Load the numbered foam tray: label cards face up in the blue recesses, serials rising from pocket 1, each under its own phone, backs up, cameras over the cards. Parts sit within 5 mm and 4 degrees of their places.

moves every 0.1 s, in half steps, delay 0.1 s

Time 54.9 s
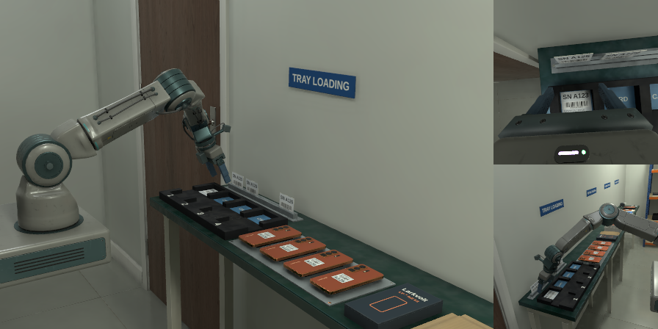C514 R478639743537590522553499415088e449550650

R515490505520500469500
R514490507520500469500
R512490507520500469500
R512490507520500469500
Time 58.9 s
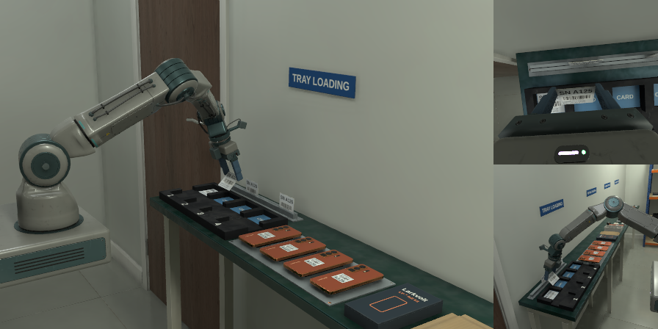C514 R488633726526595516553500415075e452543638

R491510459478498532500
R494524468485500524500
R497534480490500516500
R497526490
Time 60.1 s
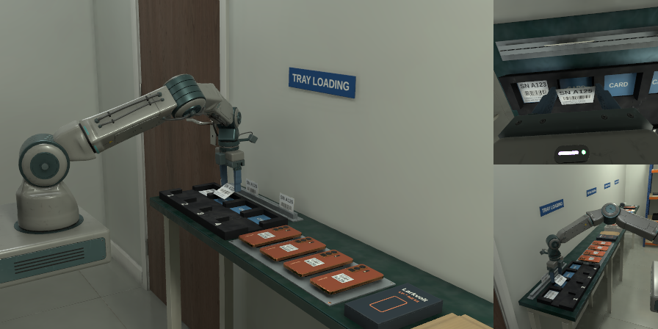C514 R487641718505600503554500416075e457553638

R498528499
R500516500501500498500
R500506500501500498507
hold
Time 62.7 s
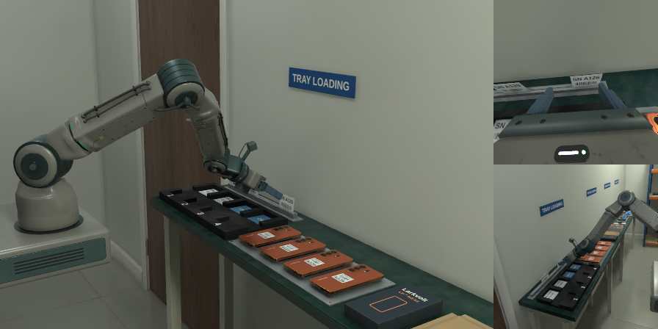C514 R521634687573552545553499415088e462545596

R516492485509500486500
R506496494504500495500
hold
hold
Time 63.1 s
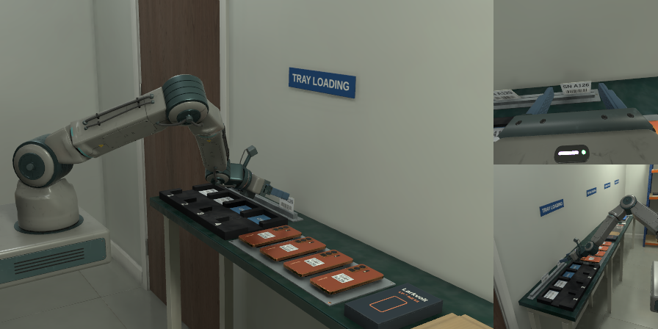C514 R524633684576544548553500415088e463549592

R516514510
R529528519497500501500
R535532526
R530526522
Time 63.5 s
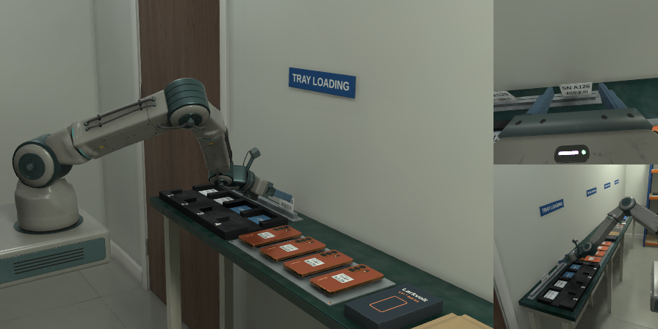C514 R527636686576544548553500415088e465552594

R517516512
R508506503
hold
hold
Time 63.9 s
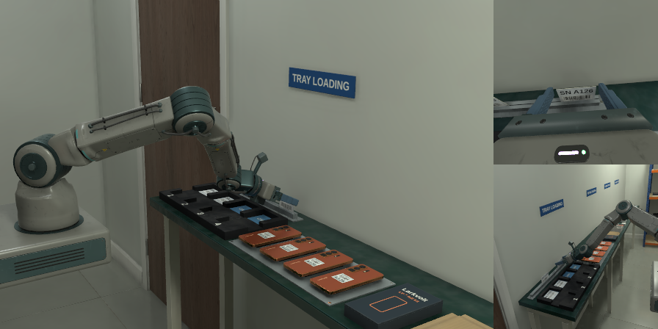C514 R531639689576545548553499415088e467556597

R500500500500500500485
hold
hold
hold
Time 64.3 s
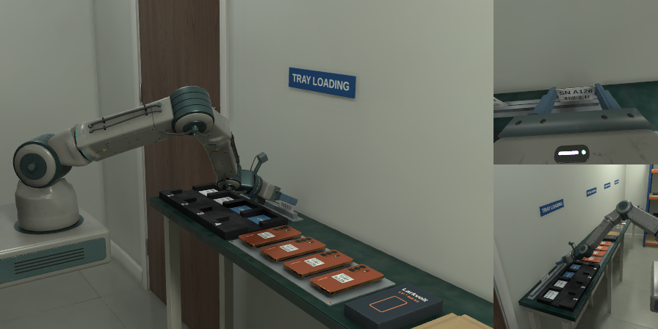C514 R531639689576545548553499415074e466556597

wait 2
R497472501
R495450502499500504500
R483454505491500514500
R472478507482500526500
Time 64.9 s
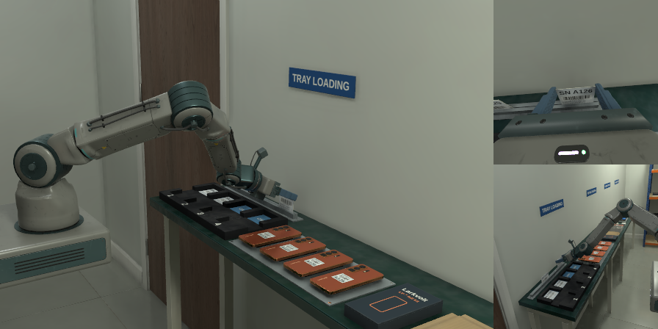C514 R531634689575545547553500415075e465551597

R462496510478500532500
R463502508477500534500
R470502506484500528500
R477502505488500521500e453454572
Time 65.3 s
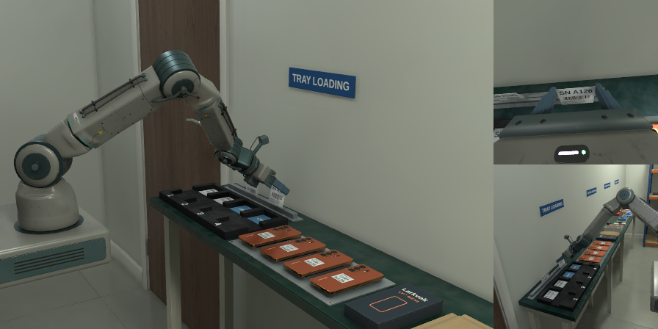C514 R524632691564566540554499416074e455534610

R481506500488502517500e451462576
R482502504488502515500e453468572
R482500504490502516500e469482544
R482502502490502516500e495498509
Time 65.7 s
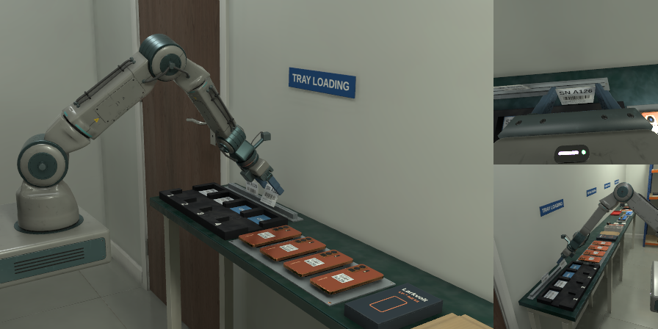C514 R519632692553578533554499416074e444525627

R480504501489500517500e517510476
R478504503489500517500e531520460
R475502504488500521500
R468502506484500528500
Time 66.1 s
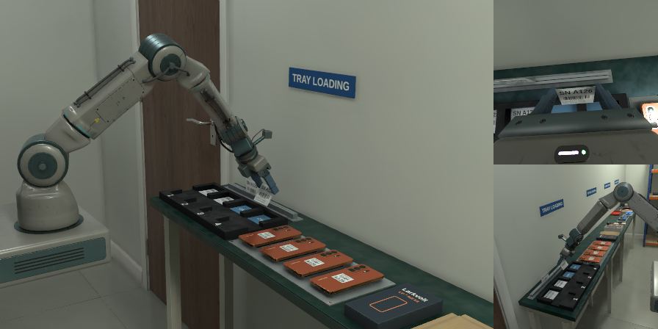C514 R515633693544586527553499415074e449528621

R461502507480500533500
R459502509477498534500
R457504506477498534500
R457508506479500535500
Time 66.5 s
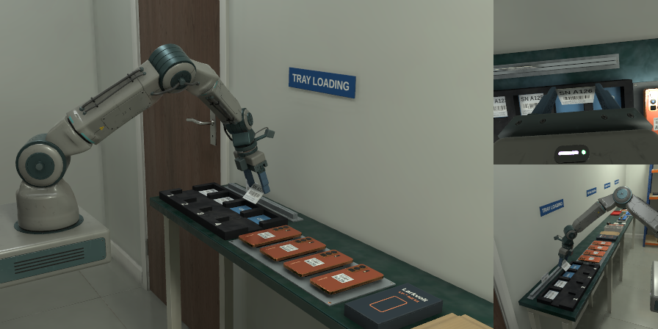C514 R509633694525596515554499416074e454534619

R464516506481500529500
R475530506486500521500
R485532501492500512500
R494518498
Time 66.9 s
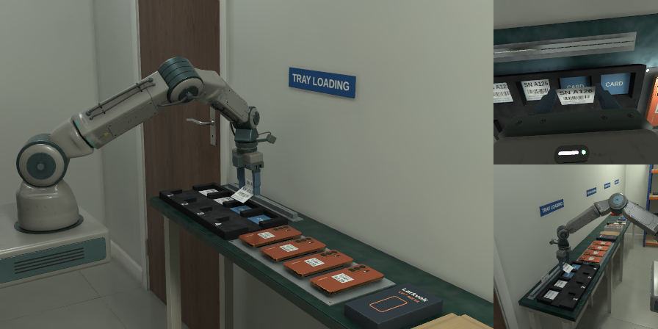C514 R501636695505600502554499416074e457542625

hold
hold
hold
R502514501504502495500
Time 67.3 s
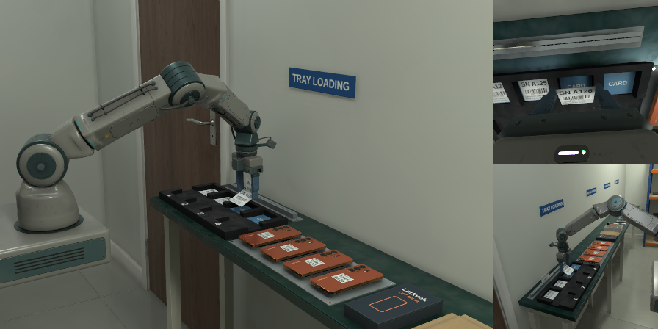C514 R501639695503600501554499416074e458544626

R500526500507502492500
R500532500505500493500
R500526500504500495500
R500518500
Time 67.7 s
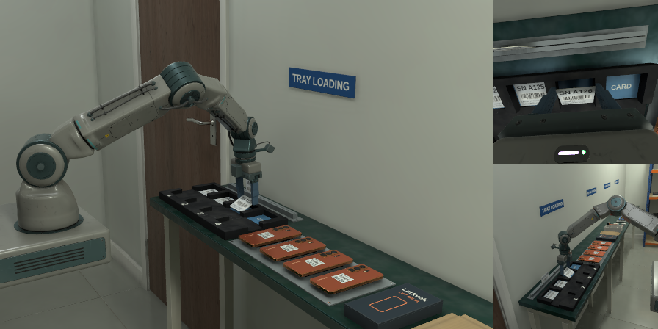C514 R501644695507600504554500416074e458544625

R501506498500500500507
hold
hold
hold
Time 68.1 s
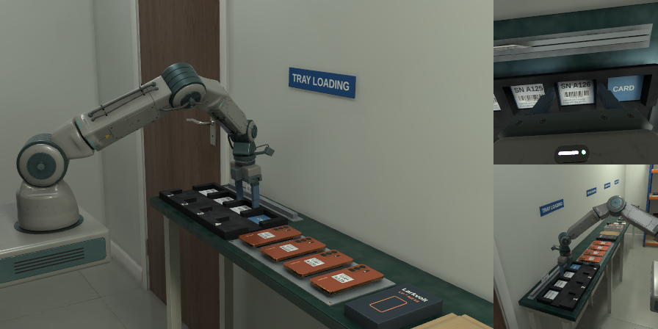C514 R501645695507600504553500416081e458545625

hold
hold
R499480508505500493506
R498464516509500486500
R496466528514500478500
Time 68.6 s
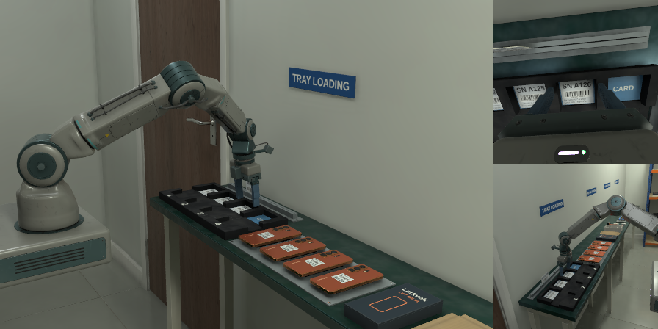C514 R501642697512599508553500415087e457541624

R498484535517500470500
R498492540520500467500
R497492539521500465500
R497490539520500467500
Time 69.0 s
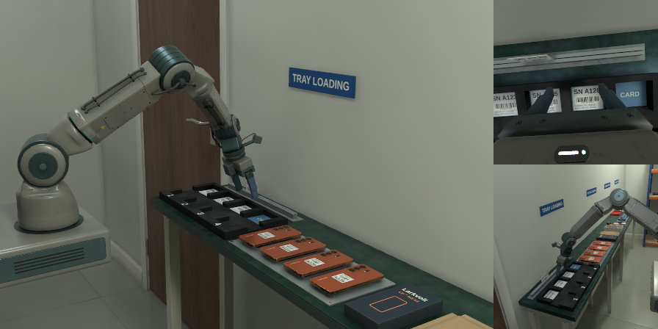C514 R500639704531593519553499415087e451534628

R496490541520500467500
R496492535518500473500
R494492528516500478500e453486549
R496494522514502479500e494502511
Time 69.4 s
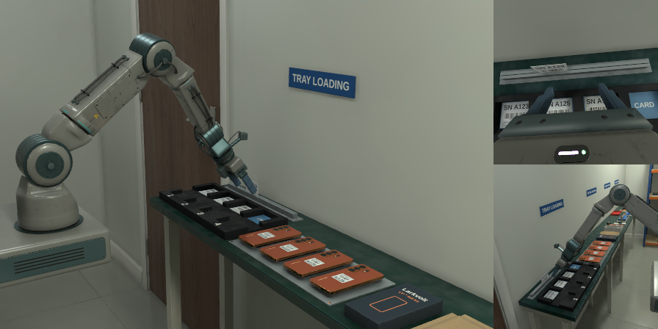C514 R499637712551580532554499416087e436526643

R499492527516502474500e526516488
R497488537520500469500
R496486541522498468500
R494486540523498466500
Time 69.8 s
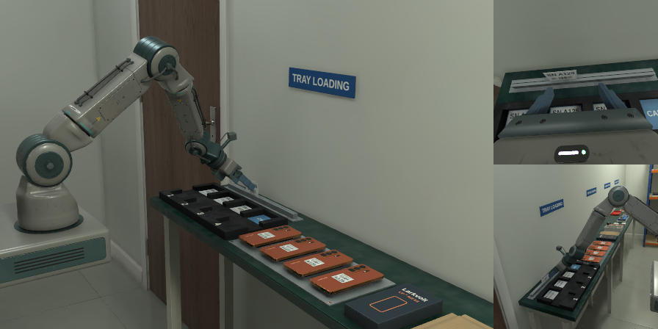C514 R498635719566563541553499415087e441530641

R493486536522500470500
R492488533518500473500
R494492521511500483500
R499498508505500491500
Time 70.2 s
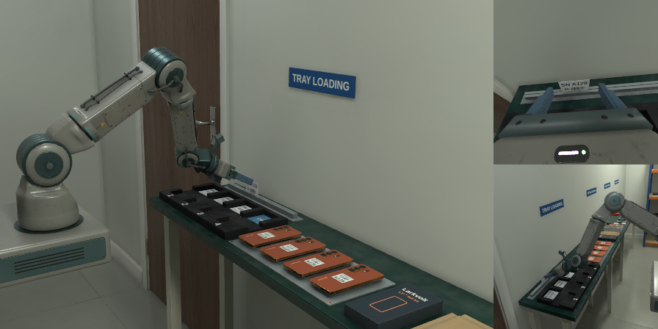C514 R497633725575545547553500415087e444536644

hold
hold
R516512510499500502500
R529524519
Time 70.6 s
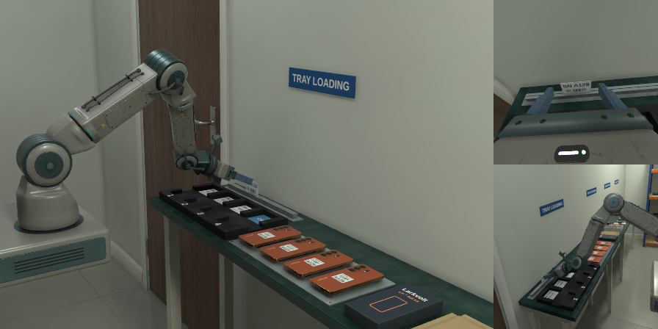C514 R498634726576544548553500415087e445538645

R537532522
R531526520
R519514511
hold
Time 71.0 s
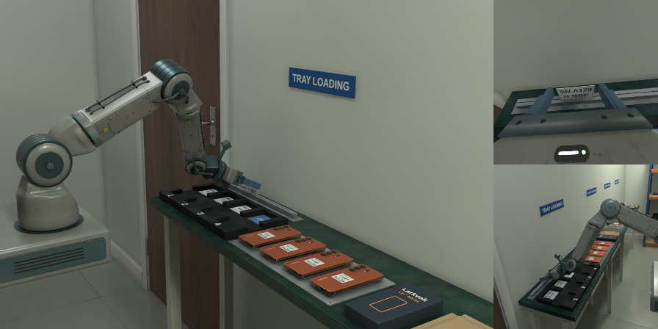C514 R504639730576544548553500415087e448545647

R500500500
R498500499498500499485
hold
R500498500
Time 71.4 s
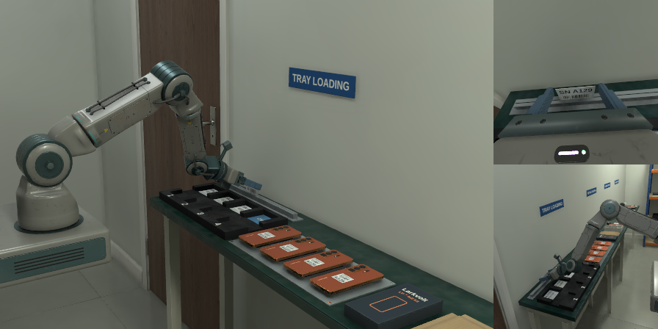C514 R504639730576544547553499415074e448545648

hold
hold
hold
R500474500
R501452496499500502500
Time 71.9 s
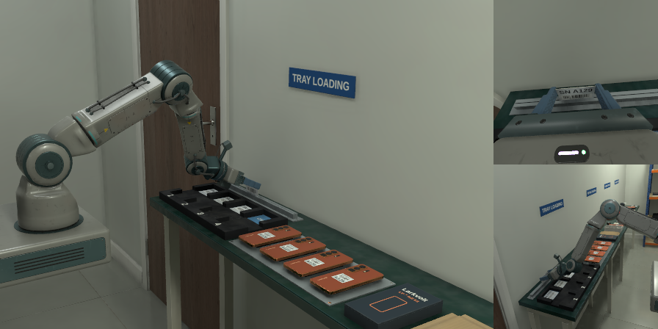C514 R504638730576544547553499415075e447544647

R505454474493500512500
R511476451485500524500
R517492436481500529500
R515500435480500531500e470450483
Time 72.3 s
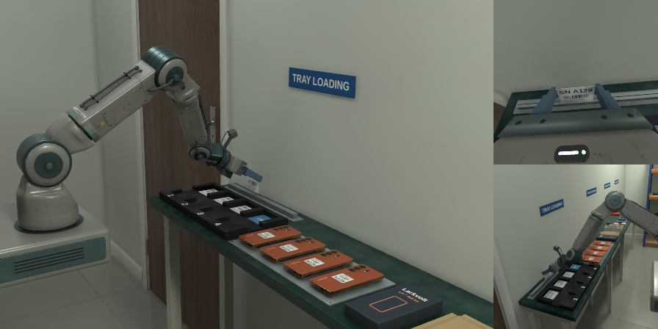C514 R506631722569558543553499415074e444532641

R511506440481500529500
R508504448482500526500
R509504452486500522500
R507500464489500519500e470484519
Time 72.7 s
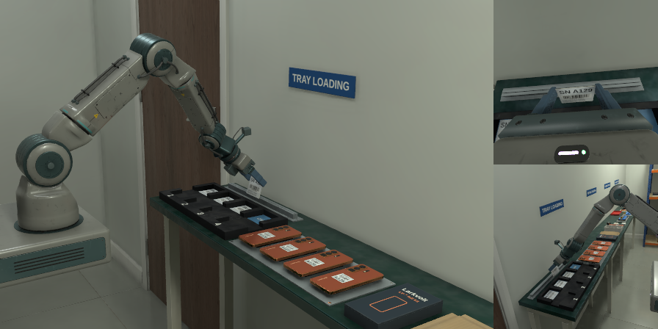C514 R509632710556575535554499416074e436525642

R506500472491500514500e502496490
R505504474492500512500e532504458
R505504470491500514500e544508442
R506502466489500517500
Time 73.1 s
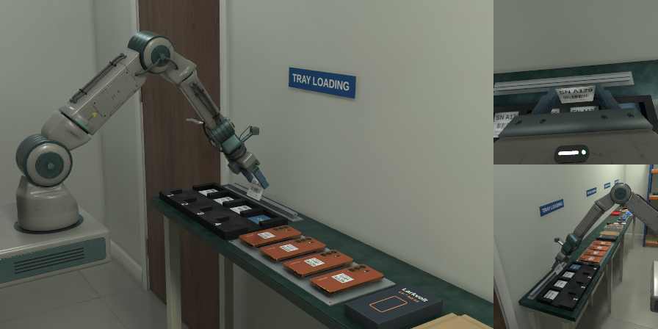C514 R510632705550581531554499416074e437524639

R506502453485500524500
R510502438481500529500
R512502432480500531500
R511500434480500531500
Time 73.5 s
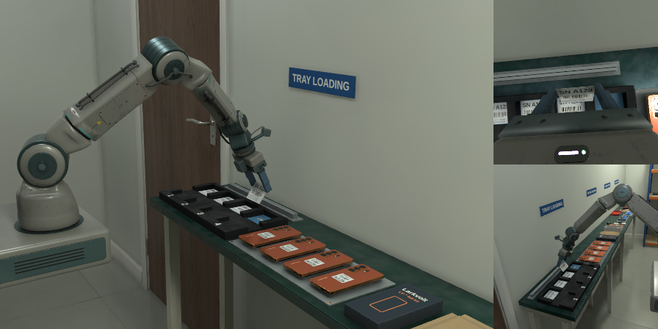C514 R512632692532593519553499415074e450530621

R510500436480498533500
R509502433480498533500
R510506431480500533500
R509512439482500527500
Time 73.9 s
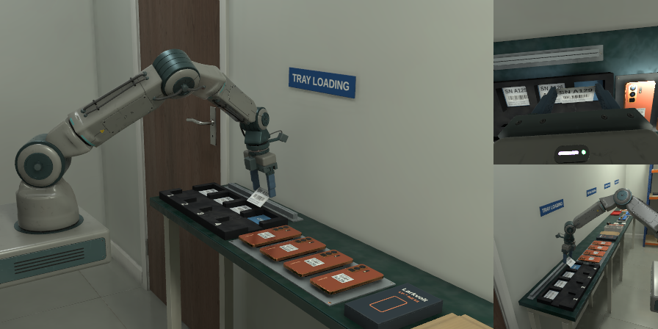C514 R514633678509599505554500416074e457538614

R507528462488500517500
R503534480493500508500
R500522494497500503500
hold
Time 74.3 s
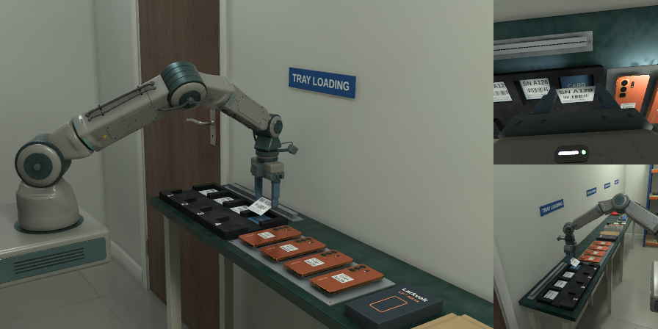C514 R515638673500600499554499416074e460544614

hold
R500514500
R501530498
R501536498
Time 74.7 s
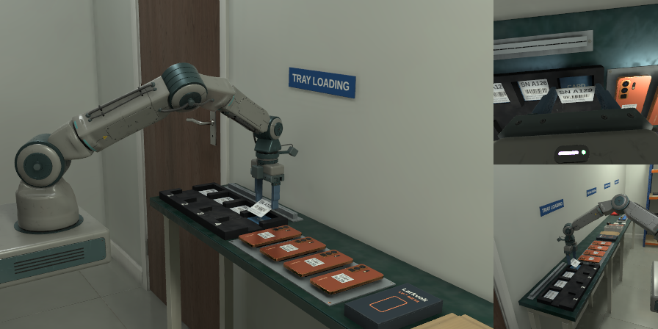C514 R515641673500600499554499416074e461545614

R500530500
R498518499502500501500
R500506500502500501507
R500500500
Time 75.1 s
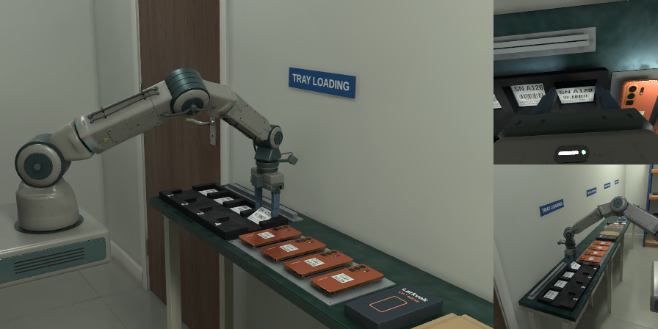C514 R515645673500600500554500416079e462547614

hold
hold
hold
hold
R501480492502500494510
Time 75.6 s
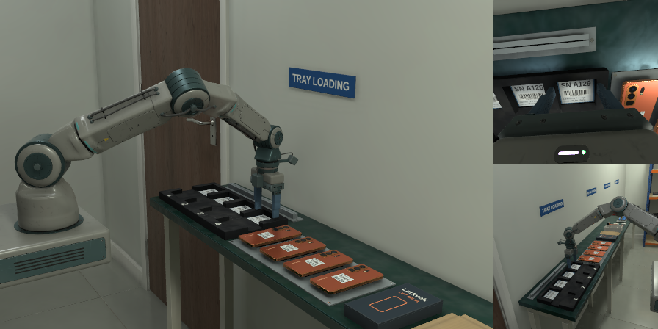C514 R515645673500600500554500416081e462547614

R500464481506500489500
R498468463513500481500
R499488451518500473500
R499498444520500469500
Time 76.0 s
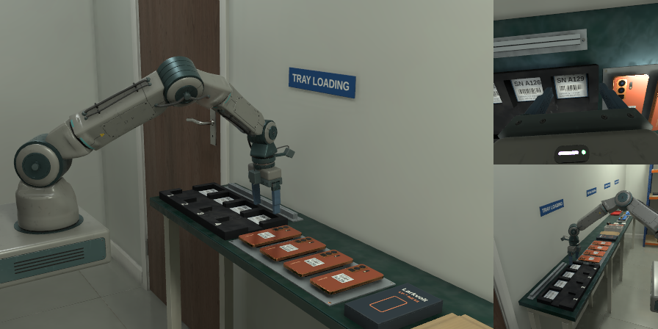C514 R515640666513599508554500416091e457536605

R497498444520500469500
R497498444520500469500
R499498444520500469500
R498496453518500473500
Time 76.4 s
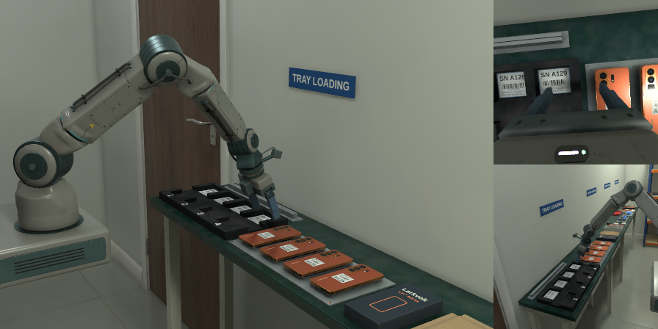C514 R514640655533592520554499416091e451527599

R496498464516500480500
R496498471512500483500e457468597
R496496463514500479500e460482605
R501492451516500472500e474496584
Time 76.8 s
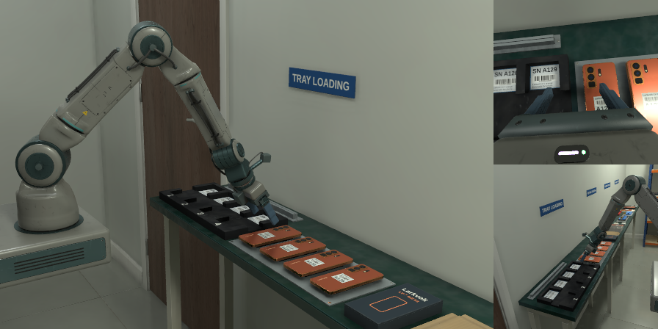C514 R513639647548582531554501416091e439517617

R502490441520502467500
R502492437520502467500
R499492442517500470500
R497492454516500474500
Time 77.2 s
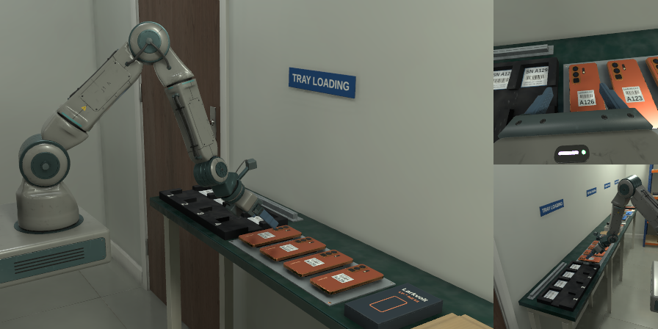C514 R513638636563567540554500416091e439518622

R498494470511500483500
hold
R501500498501500498500
hold
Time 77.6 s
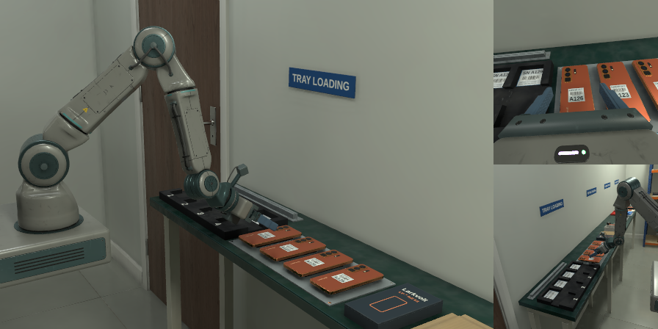C514 R512637631569557544554499416091e443521619

hold
R506512506
R515530512
R518544515
R517544512
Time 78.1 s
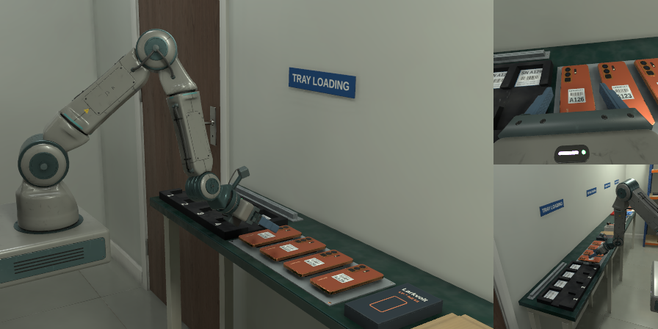C514 R514641632569557544554499416091e447526621

R511530506
R504514501
hold
hold
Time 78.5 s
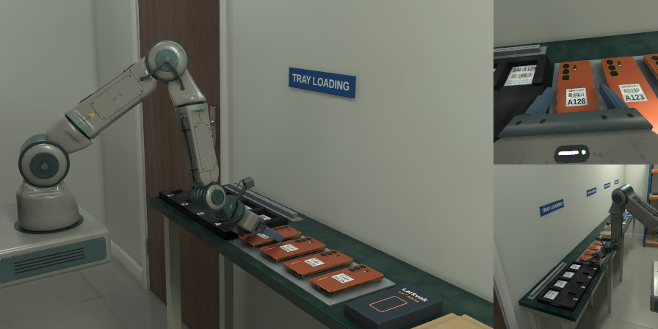C514 R516646633569557544554499416091e450530622

R500500500500500500479
hold
hold
hold
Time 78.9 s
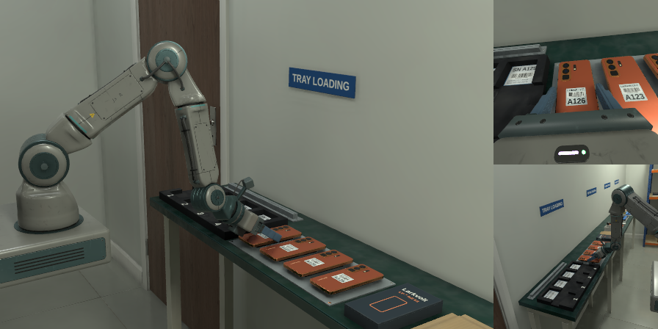C514 R516646633569557544554499416077e450530622

hold
R500498500500500500492
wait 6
R499472502
R495446509
R476444538
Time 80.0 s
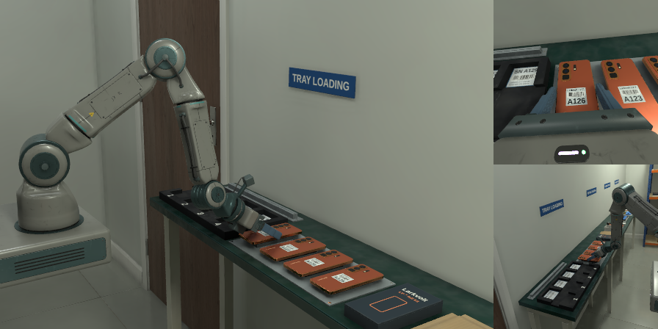C514 R516643634569557544554499416077e448528622

R459462568
R448482592
R447492594
R455498579
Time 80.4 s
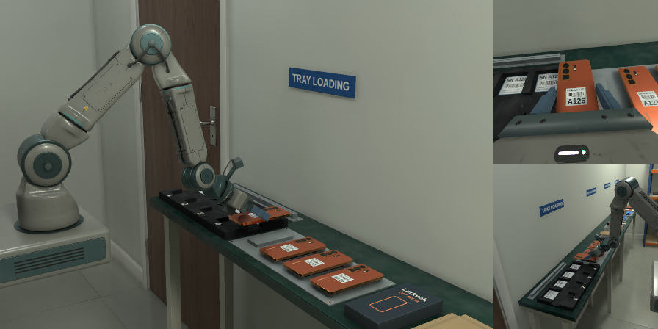C514 R506636651569557544554499416077e436519631

R463500561
R469500551e464504557
R469502551e441516598
R467502556e418530628
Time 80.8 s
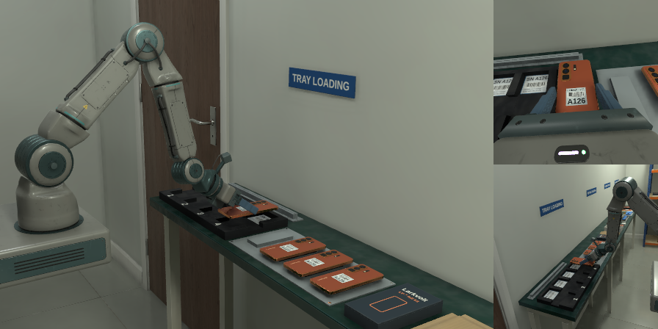C514 R500636661569557544554500416077e432519639

R469498557e401540634
R470496555e393548625
R464500564e376564621
R458504574e359582615
